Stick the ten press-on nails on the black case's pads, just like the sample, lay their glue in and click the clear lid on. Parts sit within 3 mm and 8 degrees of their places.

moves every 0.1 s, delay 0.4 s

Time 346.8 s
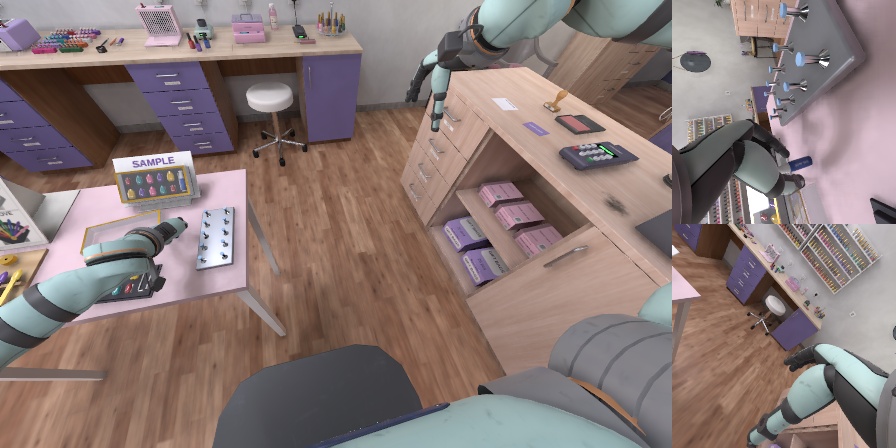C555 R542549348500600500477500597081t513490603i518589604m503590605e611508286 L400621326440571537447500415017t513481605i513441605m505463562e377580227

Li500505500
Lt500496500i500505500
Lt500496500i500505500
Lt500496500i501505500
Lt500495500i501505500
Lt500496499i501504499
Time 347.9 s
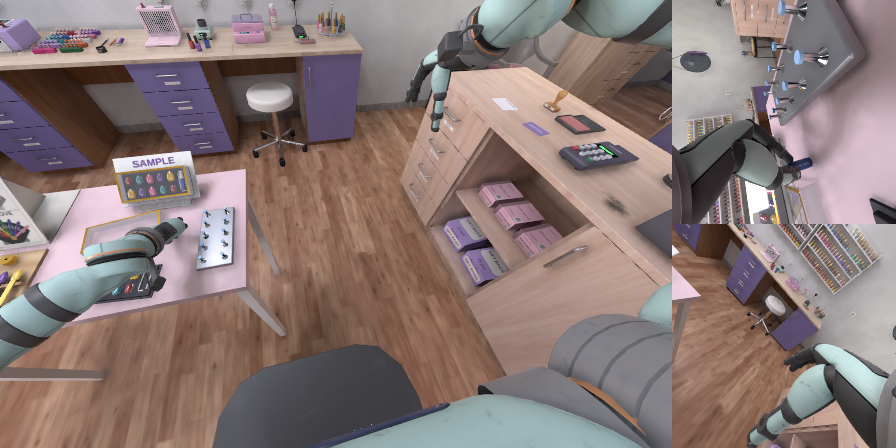C555 R542549348500600500477500597081t513490603i518589604m503590605e611508286 L400622326440571537447500415002t513471605i514451606m505463562e377580227

L501482499
L501484499
L500491500
hold
hold
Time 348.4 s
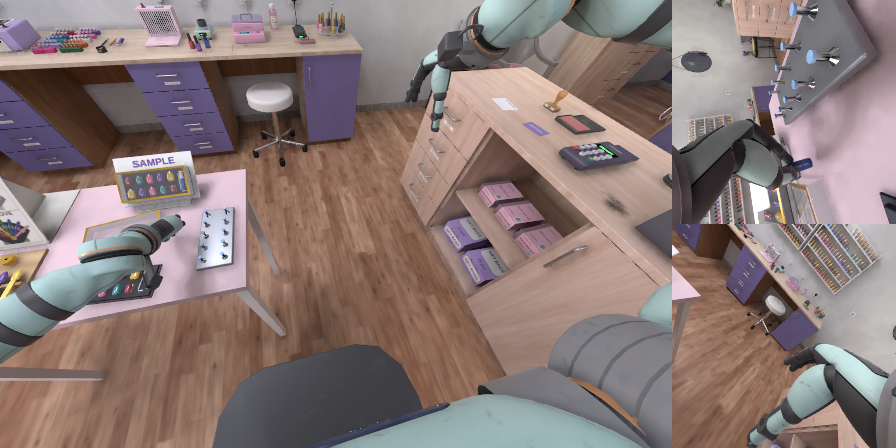C555 R542549348500600500477500597081t513490603i518589604m503590605e611508286 L400618326440571537447500415001t513471605i513452605m505463558e377578227

hold
L499497492497504496500
L497496485493510491500
L495495480488515486500
L494495476484519483500
L492495476483520483500e491451495
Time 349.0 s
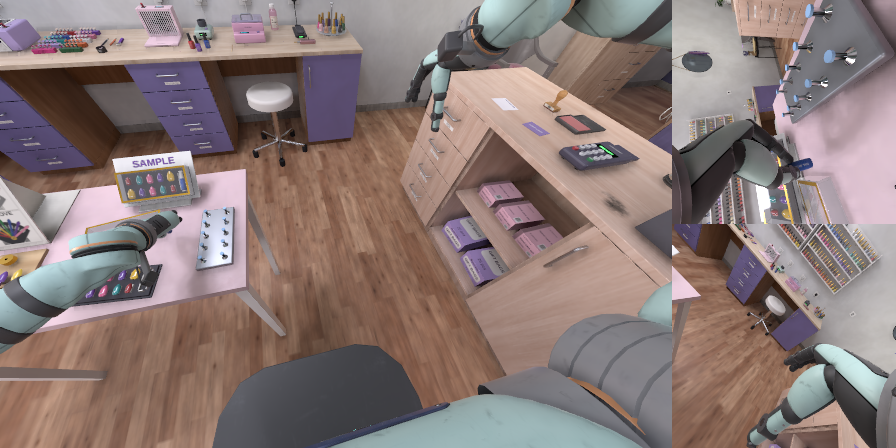C555 R542549348500600500477500597081t513490603i518589604m503590605e611508286 L400615326440571537447500415000t513470605i514451606m505463558e376576228

L491495479482519484500
L493497480480520485500
L495498479479521485500
L496500478477522486500
L497501478477522489500
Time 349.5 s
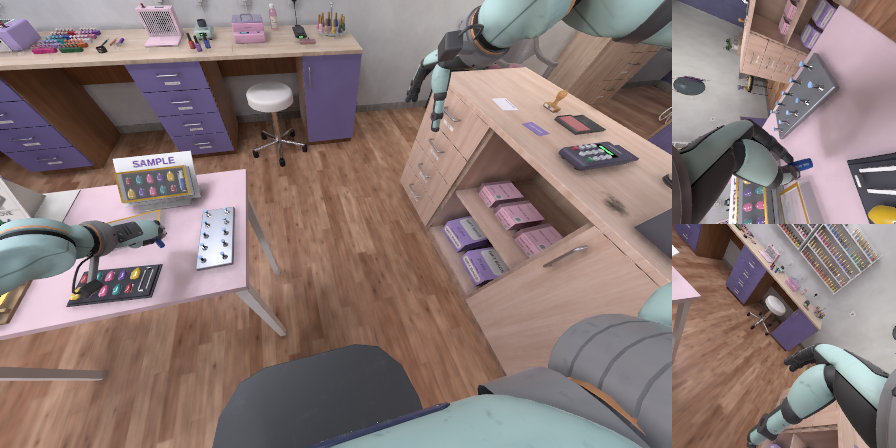C555 R542549348500600500477500597081t513490603i518589604m503590605e611508286 L398614315470590531425498434000t513470605i514451606m505463558e369553222

L497501481480519493500
L498501485485514496500
L499500489491508498500
L500500492496503499500
hold
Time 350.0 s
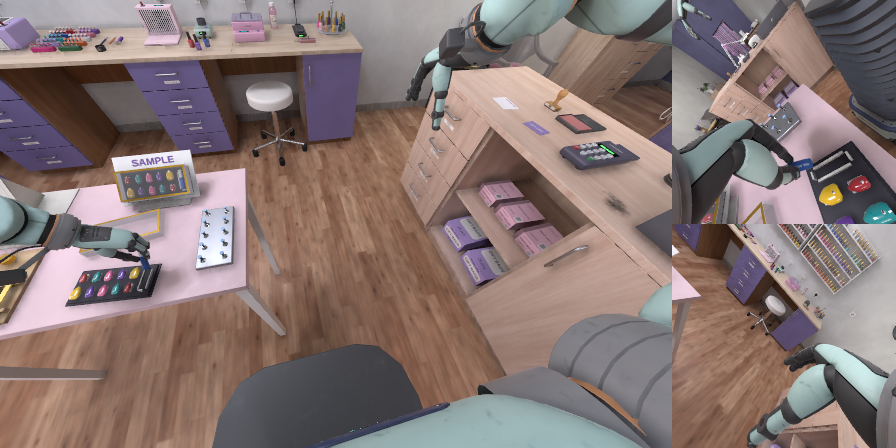C555 R542548348500600500477500597081t513490603i518589604m503590605e611507286 L396615303500600498405500467000t513470605i514451606m505463558e370553228

L501499497
Lt501496499
hold
hold
L500504498
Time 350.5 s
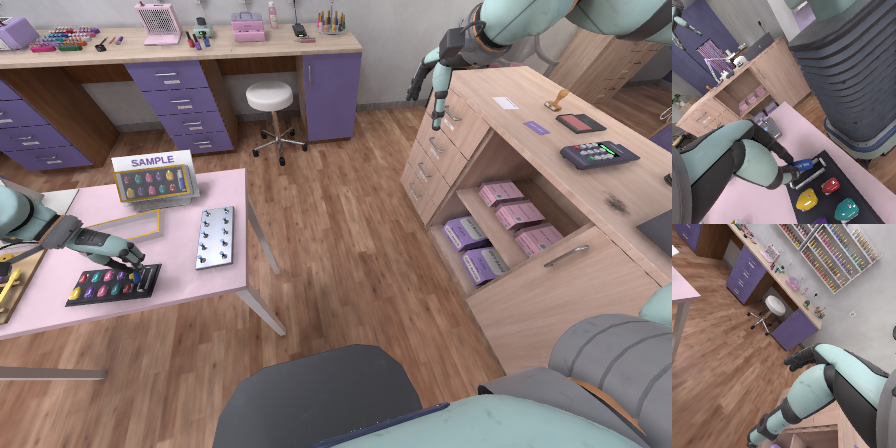C555 R542548348500600500477500597081t513490603i518589604m503590605e611507285 L395616297504599483402500481000t513470605i514451606m505463558e371555233

L500510497
L500511497
L500508498
L501506499
L501504499
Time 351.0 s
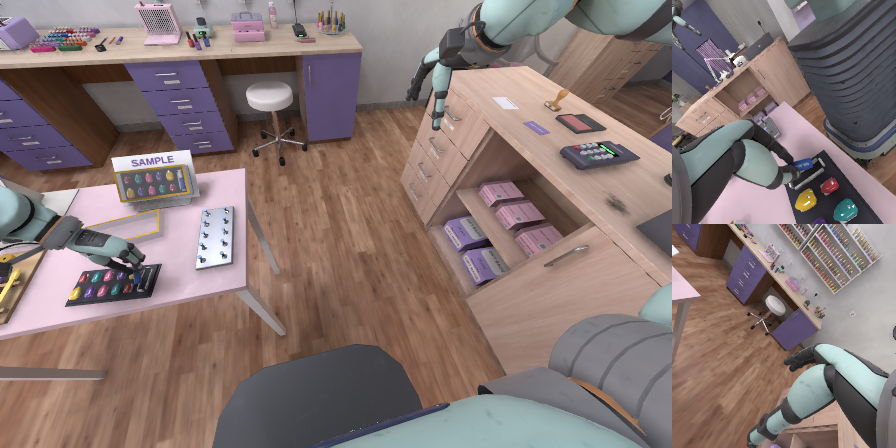C555 R542548348500600500477500597081t513490603i518589604m503590605e611507285 L395617297503599483402500481000t513470605i514452606m505463558e371555232

L500503499t499501500i499498500m500500505
L500503499i499497501
L501502499m500500502
Li499497501m500500501
hold
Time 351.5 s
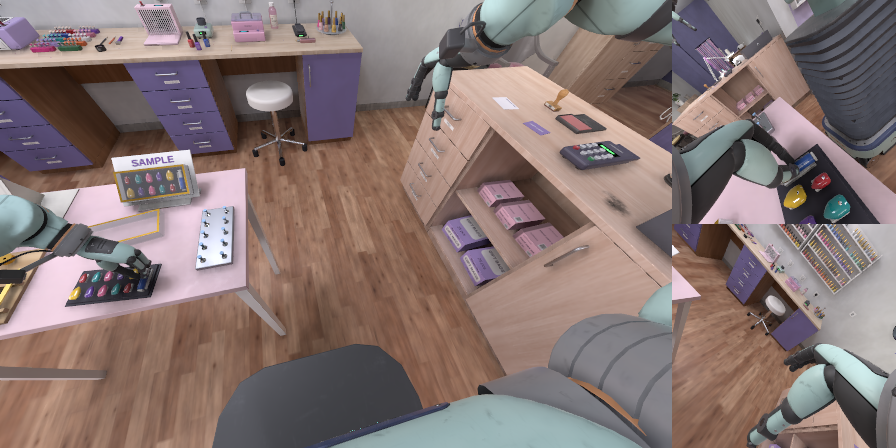C555 R542548348500600500477500597081t513490603i518589604m503590605e611507285 L395622296503598483402500481000t514467604i514455605m505463558e372558233

hold
Lt500501500i500499500
Lt500506501i499494500
Lt500507501
Lt500505500i499494499
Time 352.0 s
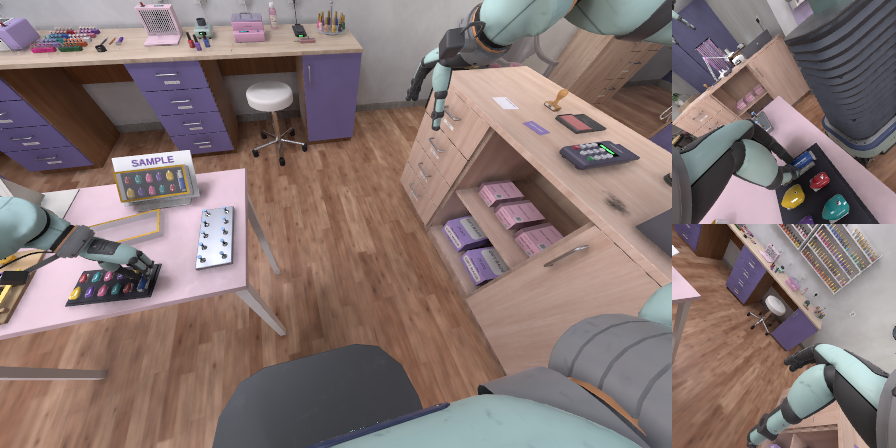C555 R542548348500600500477500597081t513490603i518589604m503590605e611507286 L395623297503599483402500481000t513469604i513451606m505463562e371559233

Lt500501500i500499500
Li500501500
hold
hold
hold
